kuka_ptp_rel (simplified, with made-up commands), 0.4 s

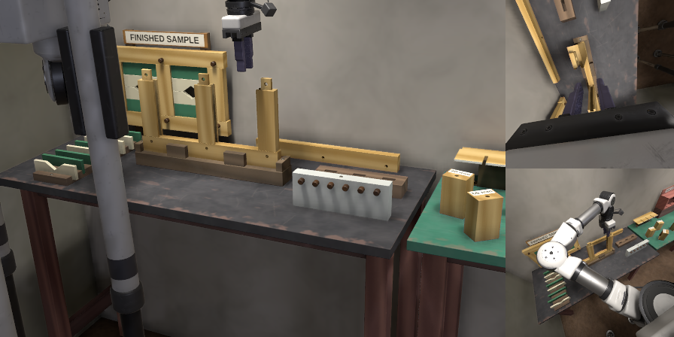R joints -43 109 81 108 69 91 23, 685 -118 300, 1 -2 -100, -100 0 -1, 26. Torso joints 673. Base. Camera -643 -821 630, 82 43 -37, 45 -89 -4

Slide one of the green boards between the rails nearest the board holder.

PTP_REL {A1 -15.86, A2 -3.66, A3 -3.32, A4 7.45, A5 0.37, A6 0.09, A7 7.92}
